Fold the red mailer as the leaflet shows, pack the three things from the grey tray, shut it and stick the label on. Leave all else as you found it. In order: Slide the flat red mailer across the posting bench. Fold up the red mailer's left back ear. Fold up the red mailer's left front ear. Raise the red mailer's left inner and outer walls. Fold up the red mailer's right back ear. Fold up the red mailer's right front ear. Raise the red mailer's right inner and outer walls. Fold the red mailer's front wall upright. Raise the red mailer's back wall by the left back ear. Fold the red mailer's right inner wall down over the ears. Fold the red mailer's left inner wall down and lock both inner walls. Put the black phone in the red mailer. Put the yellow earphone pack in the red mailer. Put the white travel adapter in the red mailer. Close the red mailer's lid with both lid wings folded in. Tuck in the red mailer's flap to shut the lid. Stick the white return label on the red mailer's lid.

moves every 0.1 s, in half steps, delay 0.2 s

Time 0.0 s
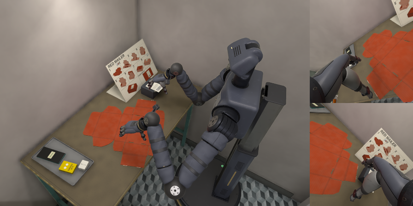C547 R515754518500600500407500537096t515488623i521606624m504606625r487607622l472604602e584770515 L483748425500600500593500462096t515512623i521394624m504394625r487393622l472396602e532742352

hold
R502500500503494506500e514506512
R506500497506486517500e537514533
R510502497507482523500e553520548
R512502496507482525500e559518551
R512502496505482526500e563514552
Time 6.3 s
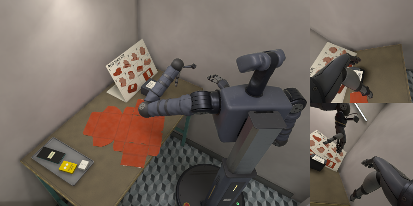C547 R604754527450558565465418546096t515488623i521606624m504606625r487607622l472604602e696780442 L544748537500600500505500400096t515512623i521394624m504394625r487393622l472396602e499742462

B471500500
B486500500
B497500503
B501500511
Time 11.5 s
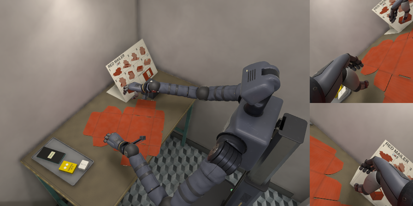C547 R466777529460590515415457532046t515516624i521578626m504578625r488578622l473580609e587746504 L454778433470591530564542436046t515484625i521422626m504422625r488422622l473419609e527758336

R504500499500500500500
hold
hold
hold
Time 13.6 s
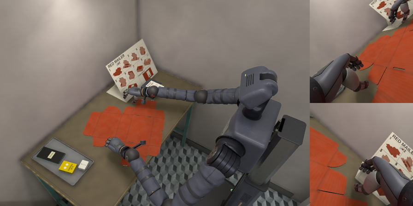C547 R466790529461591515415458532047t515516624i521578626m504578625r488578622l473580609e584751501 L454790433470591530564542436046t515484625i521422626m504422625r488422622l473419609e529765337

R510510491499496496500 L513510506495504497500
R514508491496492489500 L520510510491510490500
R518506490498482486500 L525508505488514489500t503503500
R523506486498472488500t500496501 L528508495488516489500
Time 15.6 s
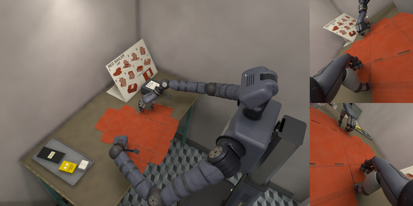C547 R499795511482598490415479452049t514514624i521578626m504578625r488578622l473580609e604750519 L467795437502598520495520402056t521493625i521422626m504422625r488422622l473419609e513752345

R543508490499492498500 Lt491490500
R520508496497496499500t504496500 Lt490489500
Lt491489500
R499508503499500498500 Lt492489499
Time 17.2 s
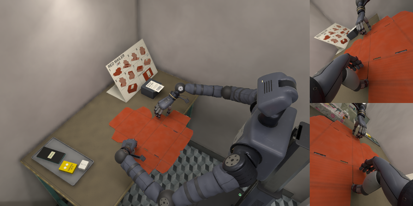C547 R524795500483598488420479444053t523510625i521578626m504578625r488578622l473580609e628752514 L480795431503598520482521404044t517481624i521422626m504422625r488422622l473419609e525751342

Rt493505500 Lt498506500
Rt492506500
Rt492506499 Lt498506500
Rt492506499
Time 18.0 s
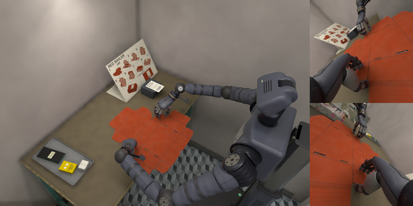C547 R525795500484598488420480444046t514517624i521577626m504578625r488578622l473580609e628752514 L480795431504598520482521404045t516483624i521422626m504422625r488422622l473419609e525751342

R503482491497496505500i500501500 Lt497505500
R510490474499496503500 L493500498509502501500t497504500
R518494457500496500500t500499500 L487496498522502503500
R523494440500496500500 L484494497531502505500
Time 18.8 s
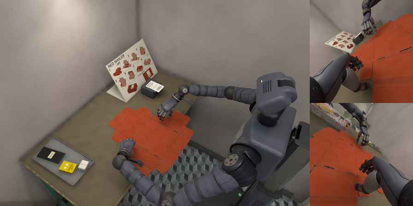C547 R530789487480597484424474440042t515518625i521576625m504576625r488577622l473578609e635754515 L477793431502592539480539410050t514488625i521422626m504422625r488422622l473419609e528755341

R538498408498496501500 L485498499532494502500t500498500
R537498411498494501500 L487500500532492502500t501498500
R534500416 L490500501532492502500t502498500
R533516420499498498500 L490502501532492502500
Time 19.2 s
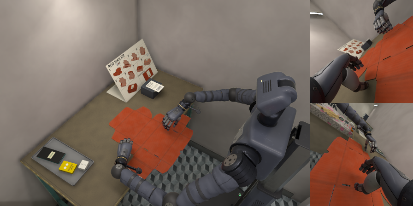C547 R537788470480597484425474439042t515518625i521576625m504576625r488577622l473578609e640757513 L474792432499581558481557420049t513487625i521422626m504422625r488422622l473419609e532760343

R531536425 L490502501532492502500
R521542447 L494502500521494502500
R506538479
R499534496 L501502502502498499500
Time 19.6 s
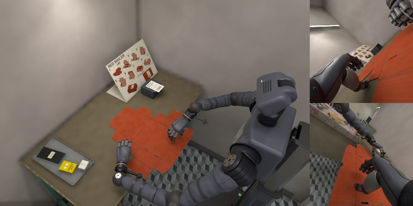C547 R546792449481597483427474437042t515518625i521576625m504576625r488577622l473578609e641763509 L471791433492562578484577438047t515484625i521422626m504422625r488422622l473419609e536765348

R498534501
R500524500 L506500511
R500510500t500499500 L514500523500502500500
R500502500 L520500529t501501499
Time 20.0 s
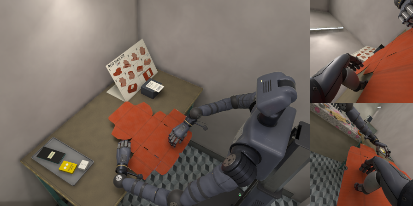C547 R546800446481597483427474437042t515518624i521576625m504576625r488577622l473578609e643766506 L470791433491559580486579440046t515484625i521422626m504422625r488422622l473419609e537766348

L522500531
R498476501503498497500 L515500520
R494444500508494493500
R480448511512490490500 L500500500t500500501
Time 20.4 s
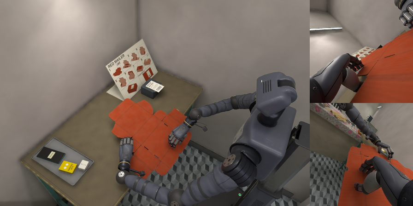C547 R546801446481597483427474437042t515518624i521576625m504576625r488577622l473578609e643766506 L474791438492559580485579441047t515484624i521422626m504422625r488422622l473419609e539768350

R466476524511488488500
R447496544511488488500 Lt499499501
R432502562513490488500
R430502562513490488500 Lt499500500
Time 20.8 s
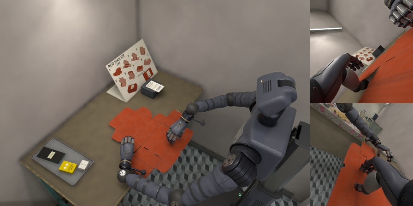C547 R542792449488599489430484431043t515518624i521576625m504575625r488577622l473578609e633761508 L475791439492559580485579441047t516484624i521422626m504422625r488422622l473419609e539768350

R441502550512488490500
R464506531508490493500 L500500500
R487510512505496496500
R499522503
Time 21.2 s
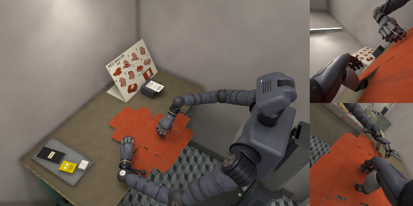C547 R528793462498600498435497424043t515518624i521576625m504575625r488577622l473578609e617754508 L475791439492559580485579441046t515483625i521422626m504422625r488422622l473419609e539768350

R501532502 Lt500501500
R501528502 Lt500501500
Rt500501500 Lt500501500
hold
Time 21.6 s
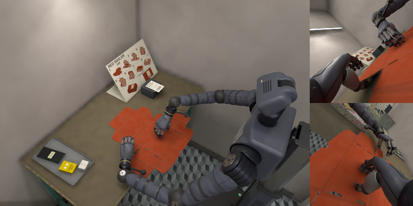C547 R526796463499600500437499423043t515517624i521575625m504575625r488577622l473578609e615754506 L475791439492559580485579441047t515484625i521422626m504422625r488422622l473419609e539768350

hold
Rt499502500m500501500 Lt501500500
Lt501499500
hold
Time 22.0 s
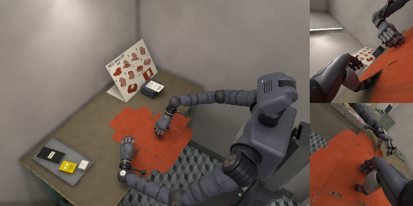C547 R526796463499600500437500422044t515517624i521575625m504575625r488577622l473578609e615754506 L475791439492559580485579441048t515485624i521422626m504422625r488422622l473419609e539768350

L495504504
Rt499503500
hold
Ri500501501
hold
L500496506496502499500t500499500
Rt499504500 L505476515486510494500e479480486
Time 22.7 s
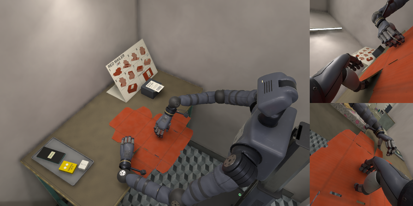C547 R526796463499600500437499423044t515517624i521575625m504576625r488577622l473578609e615754506 L475791439492559580485579441047t515484624i521422626m504422625r488422622l473419609e539768351

Ri500502500 L510458526476514491500e464466484
L520454538472516490500
Rt498504500 L531462551472516490500
L536482560474514490500
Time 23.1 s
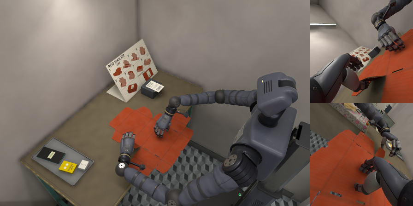C547 R526796463499600500437499423044t515517624i521575625m504576625r488577622l473578609e615754506 L478785443500569572483571432048t515485625i521422626m504422625r488422622l473419609e535764349

R503522501 L537500564480510490500
Rt498504500 L533514559486508494500
L528526550491504497500
L520538538t501498500
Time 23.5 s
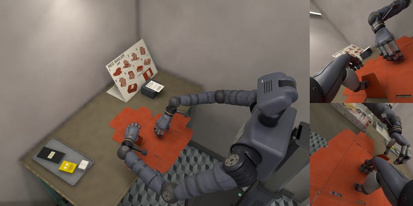C547 R526796463500600500437500423043t515518624i521576625m504576625r488577622l473578609e615754506 L486782455512580558481559422048t514485624i521422626m504422625r488422622l473419609e529759354

L511530520499500498500
L495482491
L486438463e483480453
Rt498504500 L493430433
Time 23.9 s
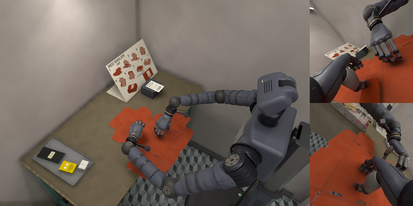C547 R526796463500600500437500423043t515518624i521576625m504576625r488577622l473578609e615753506 L491788461514582556480557420046t515484624i521422626m504422625r488422622l473419609e530760360

L505446417t500501500
L513472410
L524494410
L534512409
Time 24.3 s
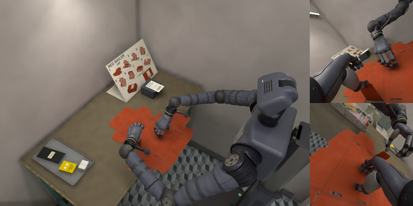C547 R526796463500600500437500423043t515518625i521576625m504576625r488577622l473578609e615753506 L491774445513582556480557420046t515483624i521422626m504422625r488422622l473419609e528756345

Ri500500501 L540522409e540498408
L544530415e545494410
L548536420
L550544427
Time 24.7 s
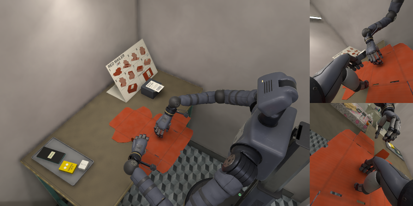C547 R526796463500600500437500423043t515518625i521575626m504576625r488577622l473578609e615753506 L499776425513582556481557420046t515484624i521422626m504422625r488422622l473419609e536757324

Ri500501500 L550554434
L547568443
L541576457
L529570486e528516495
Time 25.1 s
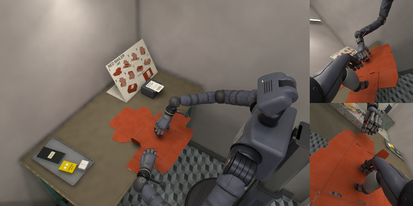C547 R526796463499600500437499423043t515518625i521575626m504576625r488577622l473578609e615754506 L511786409513582556481558421046t515484624i521422626m504422625r488422622l473419609e548756308

Ri501501500 L519552515
Rt498505499 L519516532
L519480534
L515448529
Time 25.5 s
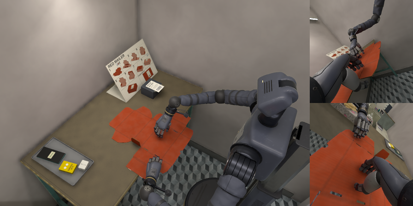C547 R526796463500600500437500423043t515518625i521576625m504576625r488577622l473578609e615753506 L518799407514582556481558421046t515484624i521422626m504422625r488422622l473419609e556759306

L515432527
L519436534
L527452546
L533474557t501498500e478502517
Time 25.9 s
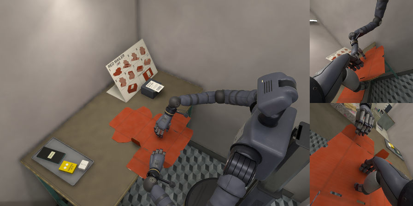C547 R526796463499600500436500423043t515518624i521576625m504576625r488577622l473578609e615754506 L522787413513582556480557420048t515485624i521422626m504422625r488422622l473419609e553757305

L537494562t501497500
L533510557
L528524550t501496500
Rt497505500 L522538537
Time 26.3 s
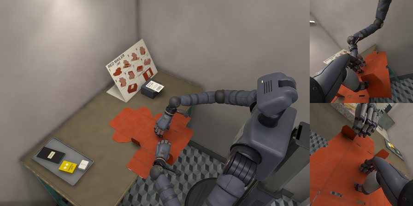C547 R526796463499600500436500423043t515518624i521576625m504576625r488577622l473578609e615754506 L530783425514582556480557420048t515485625i521422626m504422625r488422622l473419609e549757308

L511530522
L490480495
Ri499500500 L467436469
L449428451t500501500
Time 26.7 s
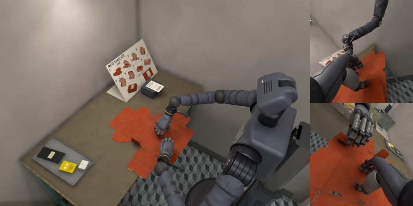C547 R526796463500600500436500423043t515518624i521576625m504576625r488577622l473578609e615754506 L534787432514582556481557420045t515482625i521422626m504422625r488422622l473419609e550763314

L437444442t500502500
L431474440
Ri501500500 L428502439e500480481
L425520436e501486489
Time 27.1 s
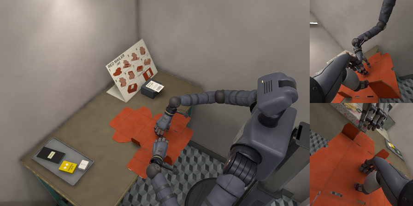C547 R527796463500600500437500423043t515518625i520576625m504576625r488577622l473578609e615754506 L523773420513582556480557420046t515483625i521422626m504422625r488422622l473419609e546754307

Ri501499500 L422530435
L425536438
L431544440
L437556447
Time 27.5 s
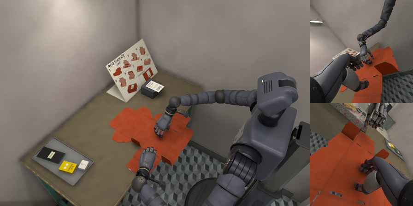C547 R526796463500600500436500423043t515518625i521576625m504576625r488577622l473578609e615753506 L507778406514582556481558421046t515484625i521422626m504422625r488422622l473419609e547751305

L448568456
Ri500499501 L464578472
L485574492e495520525
Rt498505499 L508550518
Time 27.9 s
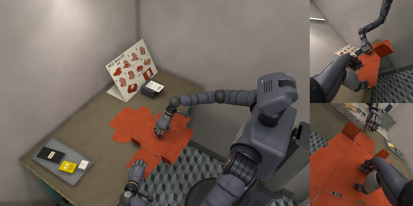C547 R526796463500600500436500423043t515518625i521576625m504576625r488577622l473578609e615753506 L495790394514581556481558421046t515484625i521422626m504422625r488422622l473419609e546755309

L520518536
L515482535
L507452527
L500430525500504500500t499500500
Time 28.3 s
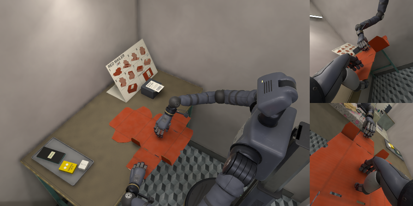C547 R526796463499600499437499423041t514519624i521575626m504576625r488577622l473578609e615754506 L497798399514582556481558421047t515484625i521422626m504422625r488422622l473419609e546759313

Rt499503500i500501500 L498418532500508500500
Rt500502500 L498412547500512500500
L506414559500516500500t500499500e457478529
L517424566498518501500
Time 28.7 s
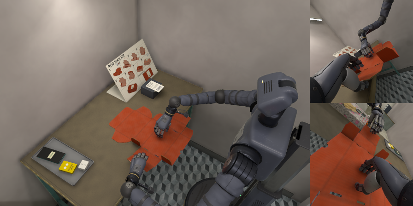C547 R526796463499600499437499423041t514520624i521575626m504576625r488577622l473578609e615754506 L497782405516582555477557421048t515485625i521422626m504422625r488422622l473419609e543755312

Rt500501500 L527436571496518501500t500498500
Ri500501500 L538452580494518502500t500497500
L544468587490516503500
Rt501501500i500502500 L551484589487512504500t500497499
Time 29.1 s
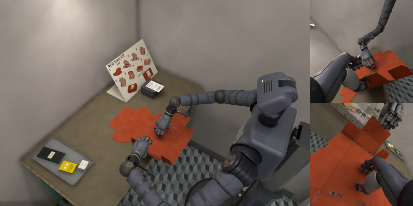C547 R526796463499600500437499423041t514519624i521575625m504576625r488577622l473578609e615754506 L503766419522583551466555424048t515486625i521422626m504422625r488422622l473419609e534752320

Rt501500500 L555498587487508506500
L556514585486504509500
Rt501500501 L551510574484498509500t500498500e481494546
Rt501499501 L544466547483492507500
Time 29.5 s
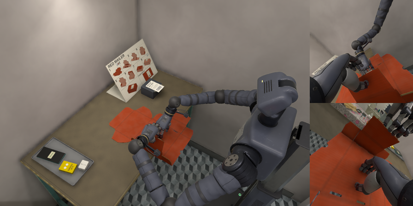C547 R526796463499600500437499422041t514519624i521575625m504576625r488577622l473578609e615754506 L515763438522589540457546422047t515484624i521422626m504422625r488422622l473419609e528752334

Ri500502501m500499500 L535436523487490506500
Rt501498501 L517456507495494504500
Lt500501500
Rt502498501
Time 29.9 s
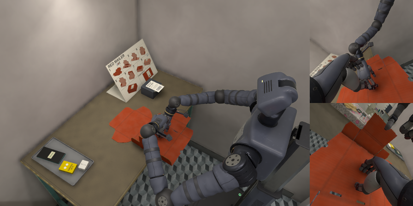C547 R526796463499600500437500422041t514520624i521575625m504576625r488577622l473578609e615754506 L524756447515594531458534416045t515482624i521422626m504422625r488422622l473419609e523748341

Rt502497501 Lt500502500
hold
R504514505498500501500t502495500i500505500m500503500r500502500l500502500 L505512496498498501500t500496500i500506500m500505500r500505500l500506500
R500490515490502507500t502494500 L524540482494492502500
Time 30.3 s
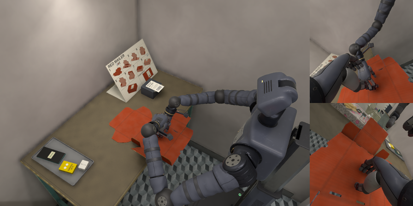C547 R526796463499600500437500422041t514520624i521575625m504575625r488577622l473578609e615754506 L524755446515594531459534416046t515484624i521422626m504422625r488422622l473419609e522747341

R498470528483506514500t502492500i500505500 L540568468492488502500i500506500m500505500r500505500l500505500
R499466536481510521500t500497500i499500500 L547580462492488502500t500497500m500503500r500504500l500503500
R502480546483512524500t499501500i500498500 L541582464492488502500t500499500m500501500
R502490560486512528500 L530586469494492502500t500492499i500505499m500502499
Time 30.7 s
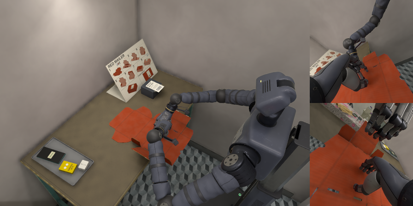C547 R525792467492599492435489425051t517514624i521580626m504578625r488578622l473580609e618754508 L530766441512595528464530412036t515480624i521429626m504428625r488427622l473426609e525750335

R501494575486514530500t499502500 L521590474496494501500t500498500i500500499m500501500
R504496585486514528500 L515594476t500495499i500503499m500502499
R507496586486514528500 L512584479499500503500t500502501i500497501m500500501
R506496584486514530500 L506546487i500498501
